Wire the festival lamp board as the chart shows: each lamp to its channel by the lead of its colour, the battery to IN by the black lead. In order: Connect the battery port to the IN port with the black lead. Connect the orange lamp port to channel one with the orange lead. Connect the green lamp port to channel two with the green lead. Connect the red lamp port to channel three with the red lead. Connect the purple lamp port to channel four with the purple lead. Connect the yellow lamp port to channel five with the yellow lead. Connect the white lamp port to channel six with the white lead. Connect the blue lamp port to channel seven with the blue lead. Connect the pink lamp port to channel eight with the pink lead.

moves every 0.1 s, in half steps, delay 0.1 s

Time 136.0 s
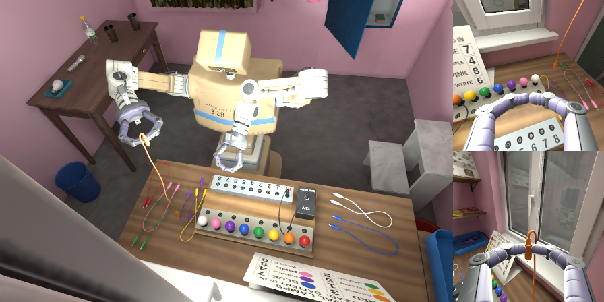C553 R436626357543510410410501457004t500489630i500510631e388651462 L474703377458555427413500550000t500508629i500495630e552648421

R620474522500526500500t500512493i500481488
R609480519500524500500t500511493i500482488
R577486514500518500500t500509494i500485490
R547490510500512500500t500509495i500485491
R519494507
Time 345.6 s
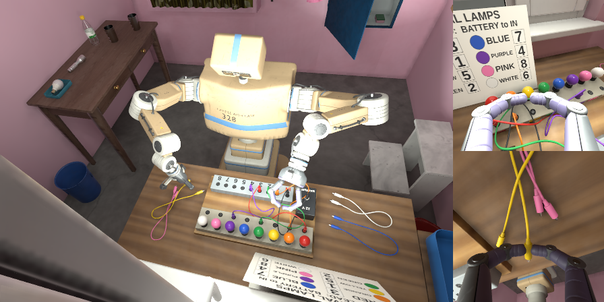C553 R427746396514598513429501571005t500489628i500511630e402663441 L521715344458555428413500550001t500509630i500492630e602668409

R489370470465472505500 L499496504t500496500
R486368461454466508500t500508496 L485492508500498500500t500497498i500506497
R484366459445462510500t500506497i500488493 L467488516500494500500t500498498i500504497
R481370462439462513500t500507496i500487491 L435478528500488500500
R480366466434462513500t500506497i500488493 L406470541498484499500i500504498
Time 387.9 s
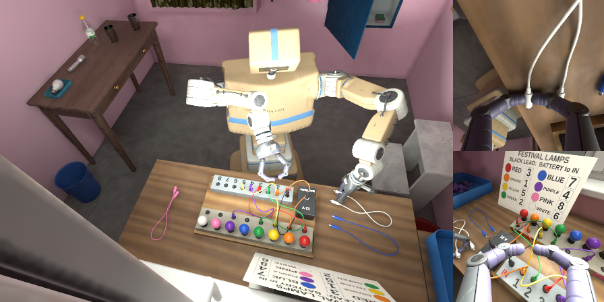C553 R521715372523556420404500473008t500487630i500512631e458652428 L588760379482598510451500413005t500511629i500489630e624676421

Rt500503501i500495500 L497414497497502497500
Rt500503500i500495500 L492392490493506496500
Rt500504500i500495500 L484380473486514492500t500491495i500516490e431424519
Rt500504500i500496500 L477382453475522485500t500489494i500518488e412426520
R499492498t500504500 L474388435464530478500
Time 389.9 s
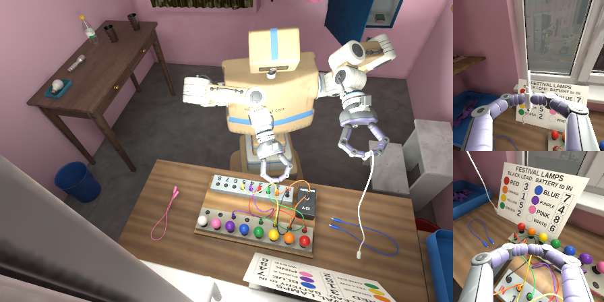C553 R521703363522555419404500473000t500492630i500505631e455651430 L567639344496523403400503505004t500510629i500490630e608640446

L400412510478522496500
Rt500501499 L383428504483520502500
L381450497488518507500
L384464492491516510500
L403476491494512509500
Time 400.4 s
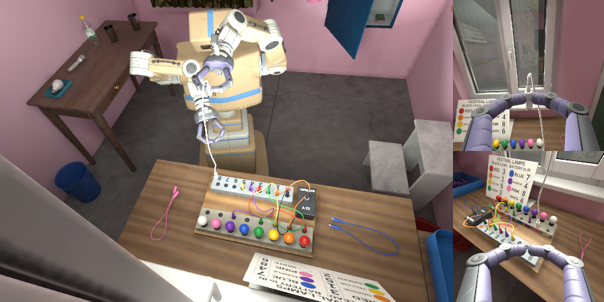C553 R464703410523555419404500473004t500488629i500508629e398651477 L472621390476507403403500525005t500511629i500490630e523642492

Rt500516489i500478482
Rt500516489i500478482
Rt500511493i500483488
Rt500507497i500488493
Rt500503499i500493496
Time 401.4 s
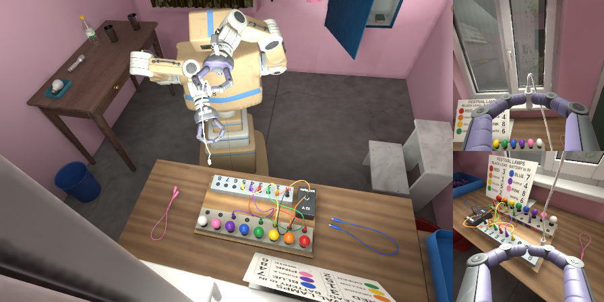C553 R464703410523555419404500473003t500488628i500508629e398651477 L472621390476507403403500525005t500511629i500490630e523642492

Rt500515491i500479485
Rt500517489i500476481
Rt500513492i500481486
Rt500508495i500486490
Rt500504497i500491494
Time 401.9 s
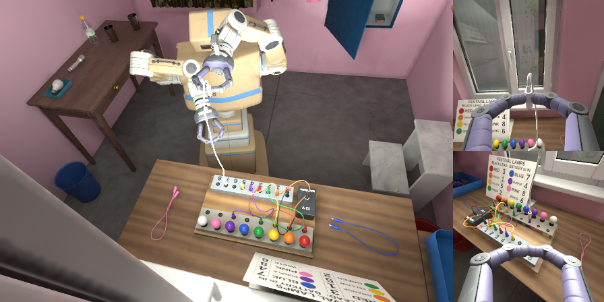C553 R464703410523555419404500473000t500493626i500504627e398651477 L472621390476507403403500525005t500511629i500490630e523642492

Rt500500499i500497498
Rt500496501i500503501
Rt500495502i500505502
Ri500505502
Rt500502500i500498499
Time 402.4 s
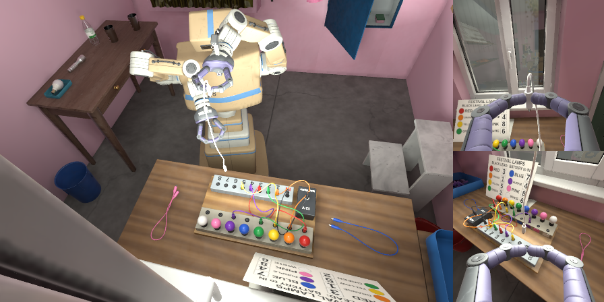C553 R464703410523555419404500473002t500488628i500507628e398651477 L472621390476507403403500525005t500511629i500490630e523642492

Rt500511494i500485490
Rt500518488i500476481
hold
Rt500510494i500484488
Rt500506497i500489493
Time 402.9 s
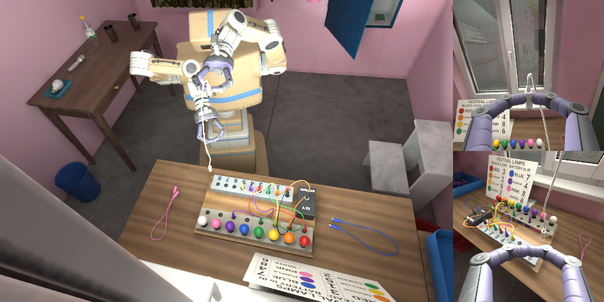C553 R464703410523555419404500473000t500493626i500504626e398651477 L472621390476507403403500525005t500511629i500490630e523642492

Rt500502499i500494497
Rt500498501i500500501
Rt500495502i500505502
Ri500505502
hold
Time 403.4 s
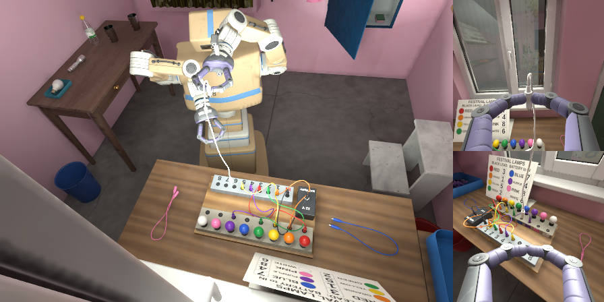C553 R464703410523555419404500473000t500489628i500506628e398651477 L472621390476507403403500525005t500511629i500490630e523642492

Rt500507496i500490494
Rt500515491i500479485
Rt500517489i500476481
Rt500512492i500482486
Rt500507496i500487491
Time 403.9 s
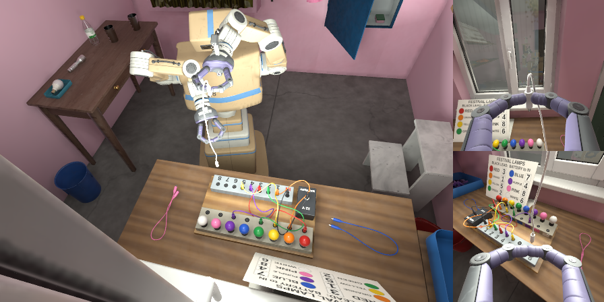C553 R464703410523555419404500473000t500493626i500504627e398651477 L472621390476507403403500525005t500511629i500490630e523642492

Rt500503498i500492495
Rt500499500i500497499
Rt500495502i500504502
Ri500505502
hold
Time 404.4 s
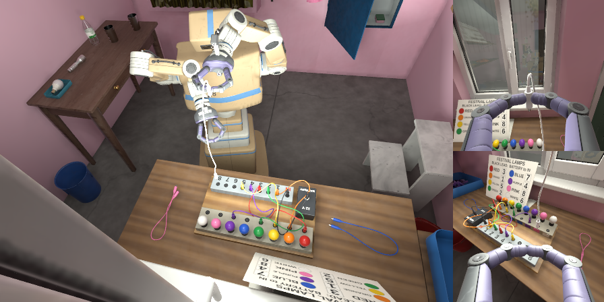C553 R464703410523555419404500473001t500489628i500506628e398651477 L472621390476507403403500525005t500511629i500490630e523642492

Rt500506497i500492495
Rt500514491i500481486
Rt500517488i500476481
Rt500512492i500481486
Rt500508496i500486491
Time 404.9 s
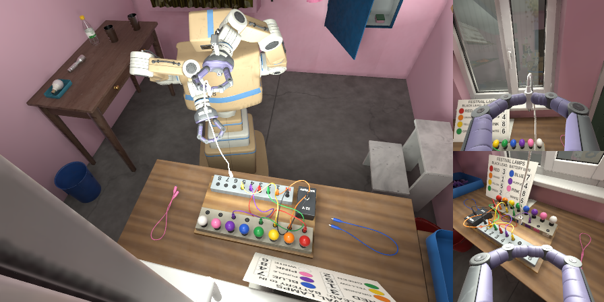C553 R464703410523555419404500473000t500493626i500504626e398651477 L472621390476507403403500525005t500511629i500490630e523642492

Rt500504498i500491495
Rt500500499i500497498
Rt500496502i500503502
Rt500495502i500505502
hold
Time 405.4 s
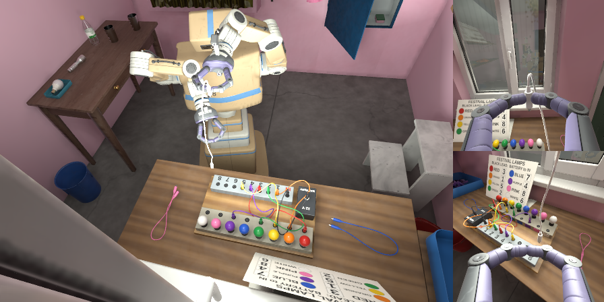C553 R464703410523555419404500473000t500489628i500506628e398651477 L472621390476507403403500525005t500511629i500490630e523642492

Rt500504498i500495497
Rt500513492i500483488
Rt500518488i500476481
Rt500513492i500482486
Rt500508495i500486490
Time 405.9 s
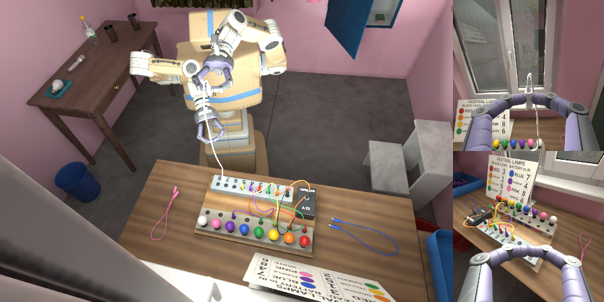C553 R464703410523555419404500473000t500493626i500504626e398651477 L472621390476507403403500525005t500511629i500490630e523642492

Rt500504498i500491495
Rt500500499i500497498
Rt500496502i500503502
Rt500495502i500505502
hold
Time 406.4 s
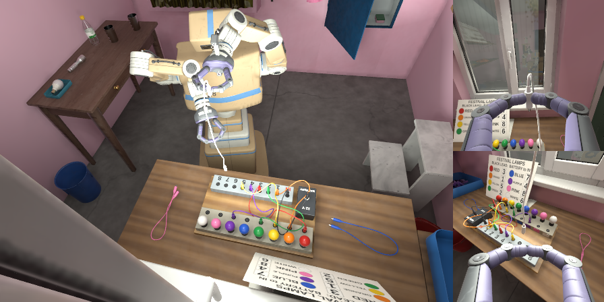C553 R464703410523555419404500473000t500489628i500506628e398651477 L472621390476507403403500525005t500511629i500490630e523642492

Rt500503498i500495497
Rt500512493i500483489
Rt500518488i500476481
Rt500514490i500481484
Rt500509494i500485489
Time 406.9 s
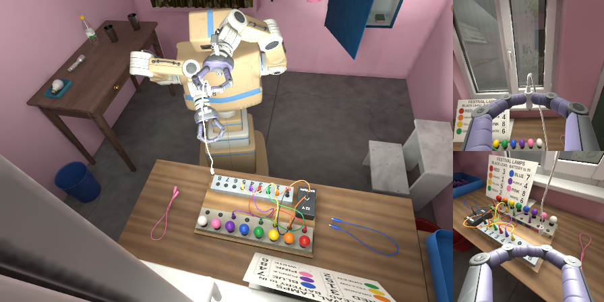C553 R464703410523555419404500473000t500493626i500504627e398651477 L472621390476507403403500525005t500511629i500490630e523642492

Rt500505497i500490493
Rt500501499i500496497
Rt500497502i500502501
Rt500495503i500505503
Rt500496502
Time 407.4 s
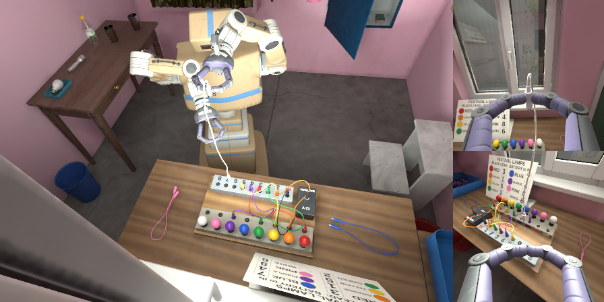C553 R464703410523555419404500473000t500490628i500506628e398651477 L472621390476507403403500525005t500511629i500490630e523642492

Rt500501499i500498499
Rt500511493i500485490
Rt500518488i500476481
hold
Rt500510494i500484488
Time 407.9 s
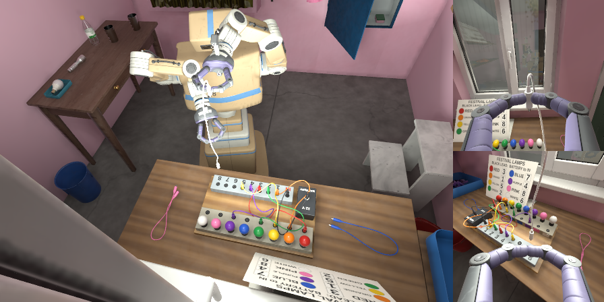C553 R464703410523555419404500473000t500493626i500504627e398651477 L472621390476507403403500525005t500511629i500490630e523642492

Rt500506496i500489492
Rt500502498i500494496
Rt500498501i500501500
Rt500495502i500505502
hold
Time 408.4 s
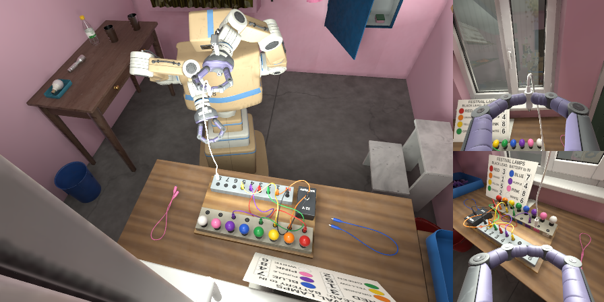C553 R464703410523555419404500473000t500490627i500505627e398651477 L472621390476507403403500525005t500511629i500490630e523642492

hold
Rt500506497i500491495
Rt500514491i500480486
Rt500517488i500476481
Rt500512492i500482486
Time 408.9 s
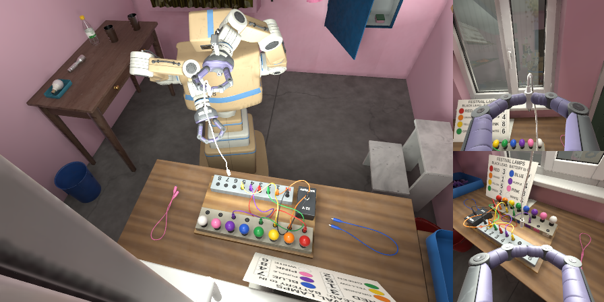C553 R464703410523555419404500473000t500493626i500504626e398651477 L472621390476507403403500525005t500511629i500490630e523642492

Rt500508496i500487491
Rt500504498i500492495
Rt500499500i500498499
Rt500496502i500504502
Rt500495502i500505502
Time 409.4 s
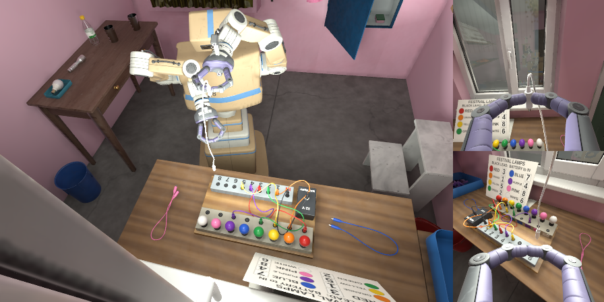C553 R464703410523555419404500473000t500491627i500504627e398651477 L472621390476507403403500525005t500511629i500490630e523642492

hold
Rt500502499i500498499
Rt500511494i500486491
Rt500517489i500477482
Rt500515490i500479483
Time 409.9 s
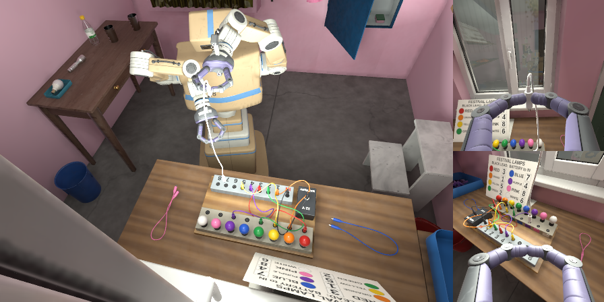C553 R464703410523555419404500473000t500493626i500504626e398651477 L472621390476507403403500525005t500511629i500490630e523642492

Rt500510494i500483488
Rt500506496i500488492
Rt500502498i500493496
Rt500498501i500499500
Rt500495502i500505502
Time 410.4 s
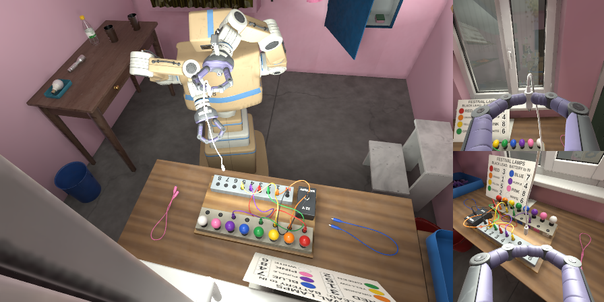C553 R464703410523555419404500473000t500492627i500504627e398651477 L472621390476507403403500525005t500511629i500490630e523642492

Rt500496502
hold
Rt500507496i500490494
Rt500515490i500479485
Rt500517488i500476481
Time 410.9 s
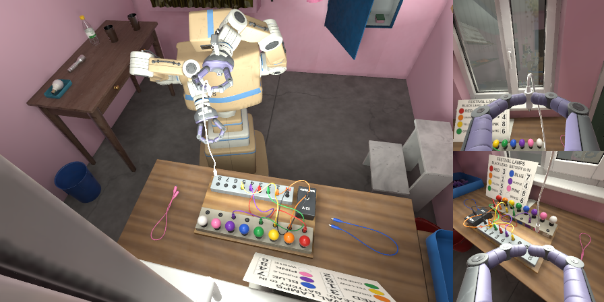C553 R464703410523555419404500473000t500491627i500504627e398651477 L472621390476507403403500525005t500511629i500490630e523642492

Rt500512492i500482486
Rt500508496i500487491
Rt500504498i500492495
Rt500499500i500498499
Rt500496502i500504502
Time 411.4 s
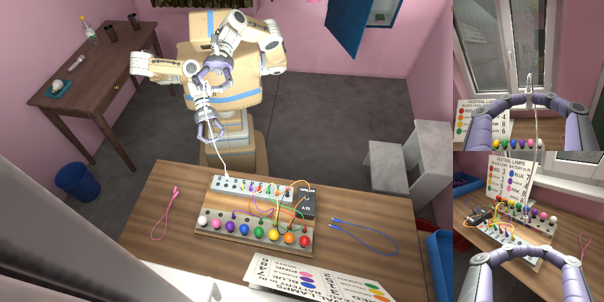C553 R464703410523555419404500473000t500492627i500504627e398651477 L472621390476507403403500525005t500511629i500490630e523642492

Rt500496502i500505502
hold
Rt500503499i500496498
Rt500511493i500484489
Rt500518488i500476481
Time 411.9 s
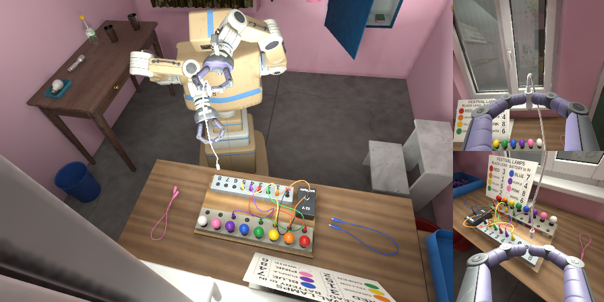C553 R464703410523555419404500473000t500492627i500504627e398651477 L472621390476507403403500525005t500511629i500490630e523642492

Rt500514490i500480484
Rt500510494i500484489
Rt500505497i500489493
Rt500501499i500495497
Rt500497501i500501500
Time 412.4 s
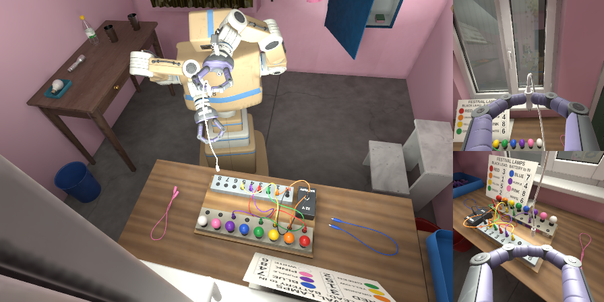C553 R464703410523555419404500473000t500493627i500504627e398651477 L472621390476507403403500525005t500511629i500490630e523642492

Rt500495502i500505502
hold
Rt500499500i500501500
Rt500509494i500487491
Rt500517489i500477482
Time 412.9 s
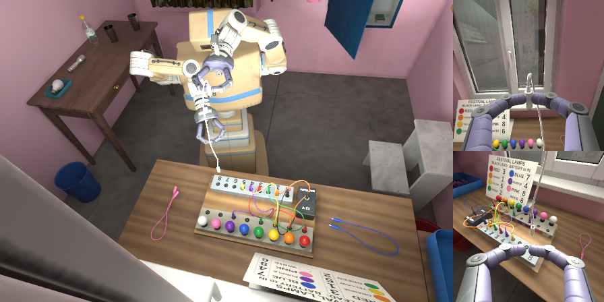C553 R464703410523555419404500473000t500490627i500505627e398651477 L472621390476507403403500525005t500511629i500490630e523642492

Rt500516489i500479483
Rt500510494i500484488
Rt500506497i500488493
Rt500502499i500494497
Rt500498501i500499500
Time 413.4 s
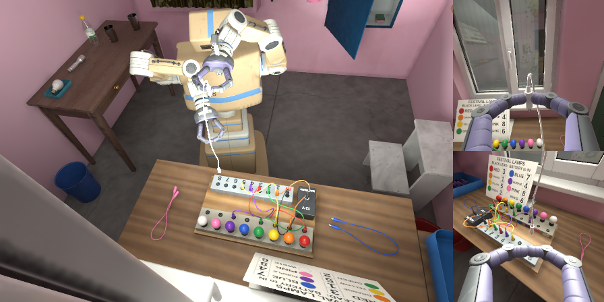C553 R464703410523555419404500473000t500493626i500504627e398651477 L472621390476507403403500525005t500511629i500490630e523642492

Rt500495503i500505503
hold
Rt500497501i500504502
Rt500506496i500491494
Rt500514490i500480485
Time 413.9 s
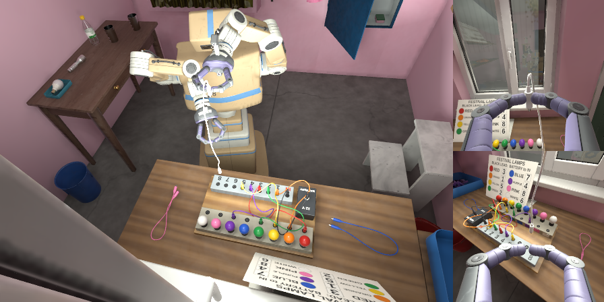C553 R464703410523555419404500473004t500488629i500508629e398651477 L472621390476507403403500525005t500511629i500490630e523642492

Rt500518488i500476480
Rt500513492i500482486
Rt500508496i500487491
Rt500504498i500491495
Rt500499500i500497498
Rt500496502i500503502
Rt500495502i500505502
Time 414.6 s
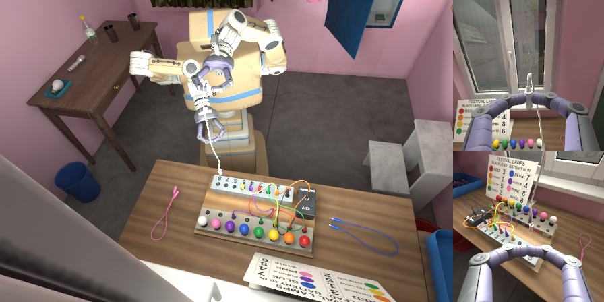C553 R464703410523555419404500473000t500491627i500504627e398651477 L472621390476507403403500525005t500511629i500490630e523642492

hold
Rt500503499i500497498
Rt500508496i500489494
R495498505496496507500t500504498i500495497
R488502507491490516500t500491501i500510502
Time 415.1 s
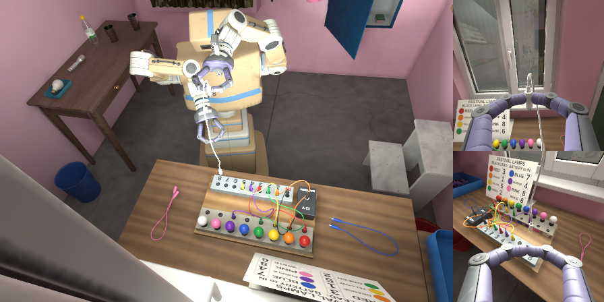C553 R464703410523555419404500473000t500492627i500504627e398651477 L472621390476507403403500525005t500511629i500490630e523642492

R478506511482482528500t500484504i500520504
R469508515475476541500t500485503i500519504
R462510517470472552500t500492501
R460510516469470554500t500498500i500505501
R467514508473474547500i500501500
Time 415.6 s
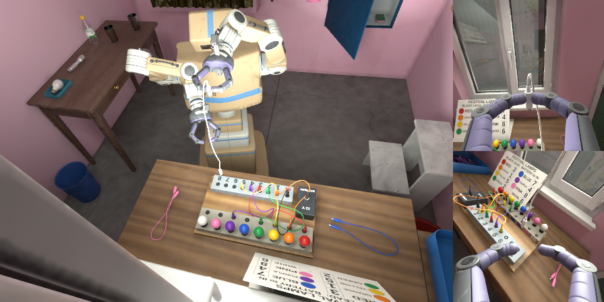C553 R456706413522544413420458458031t500476630i500523631e394649479 L472621391475507403403500525005t500511629i500490630e524642492

R476516498479478538500
R492514485487488524500t500501500i500499500
R500512477493494512500
R506508479t500501500
R504506486t500501500i500499500
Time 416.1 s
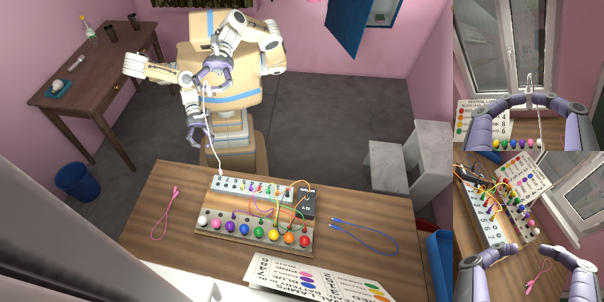C553 R453709409524539411435438456029t500477630i500523631e391652476 L472621390476507403403500525005t500511629i500490630e523642492

R503500495
hold
hold
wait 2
R502500499
R504502493
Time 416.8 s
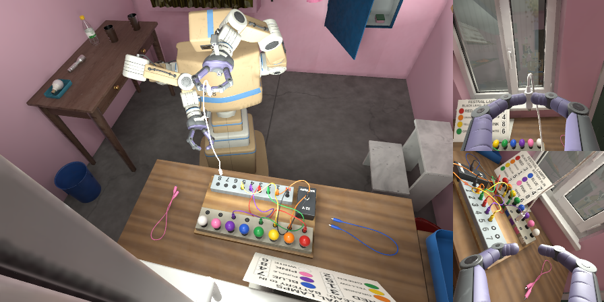C553 R453710408524539411435438456028t500477630i500522631e391653475 L472621391476507403403500525005t500511629i500490630e524642492

R506506485
R510508480
R509508482500498500500
R505504489
hold
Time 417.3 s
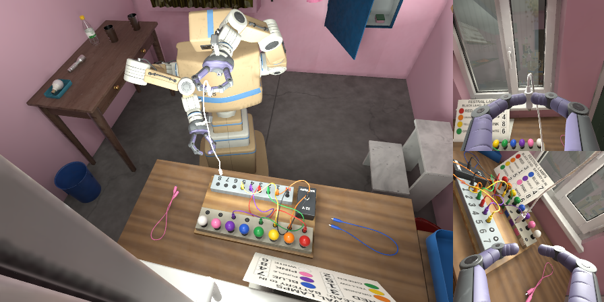C553 R455712403524540411435439455028t500477630i500522631e392656472 L472621390476507403403500525005t500511629i500490630e523642492

hold
hold
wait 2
R503500497t500504500i500495500
R503502490500502500500
Rt500504500i500495500
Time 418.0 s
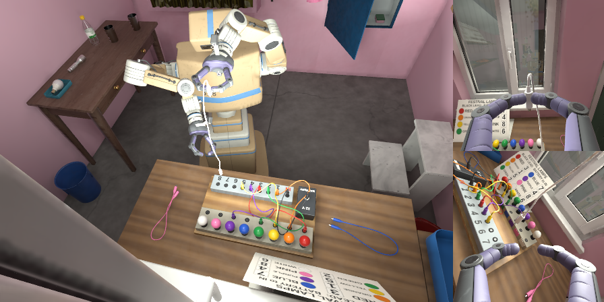C553 R455713402524539411435439455024t500479630i500520631e391657472 L472621391476507403403500525005t500511629i500490630e524642492

R502498499t500503500i500495500
Rt500503500i500495500
Rt500503500i500495500
Rt500503500i500495500
Rt500504500i500495500
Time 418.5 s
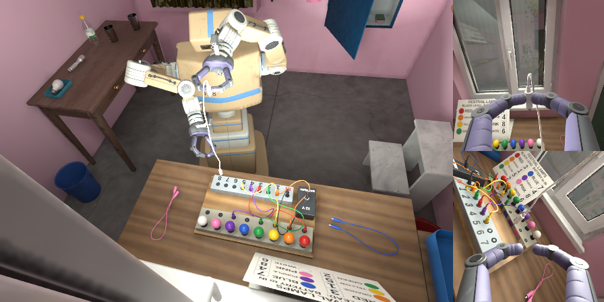C553 R455713401524539411435439455012t500484630i500513631e392657472 L472621390476507403403500525005t500511629i500490630e524642492

Rt500504500i500495500
Rt500504500i500495500
Rt500504500i500495500
Rt500504500i500496500
Rt500504500
Rt500505500
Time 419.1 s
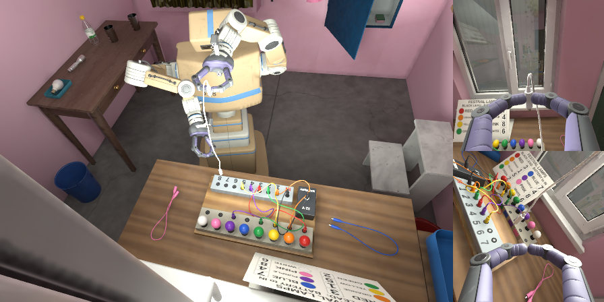C553 R455713401524539411435439455000t500492631i500506631e392657472 L472621390476507403403500525005t500511629i500490630e524642492

Rt500502498i500495497
Ri500495497
Rt500501498
R501496504t500498499i500501499
R501496504499500502500t500491501i500511500
Rt500487501i500517500
R501498504t500488501
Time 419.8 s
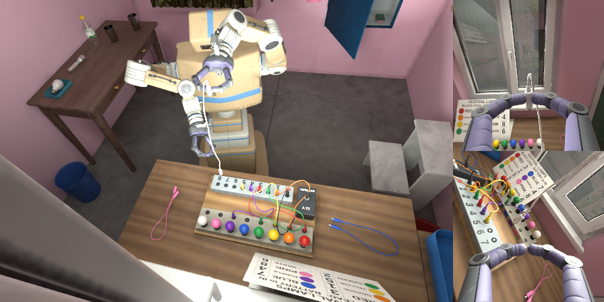C553 R455713401523540411435438455012t500484631i500512630e392657472 L472621390476507403403500525005t500511629i500490630e524642492

R498496508
R497494512
R497492510t500500499
R500496506t500500499i500501500
hold
